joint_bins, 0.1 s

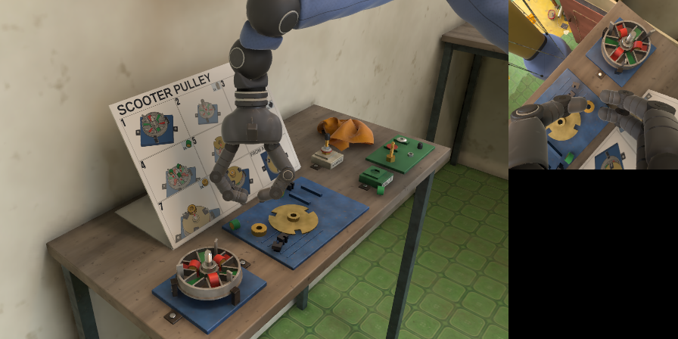R joints 114 26 -103 106 -69 34 140, 671 29 105, -21 24 -95, 82 57 -3, 17, tips 0 -21 159, 15 19 160, -15 19 160. Torso joints 539. Base. Camera 194 655 642, 52 -68 -51, -79 -61 1

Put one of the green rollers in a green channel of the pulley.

128 135 126 131 128 122 136 29 128 128 128 128 128 128 128 128 128 128 128 128 128
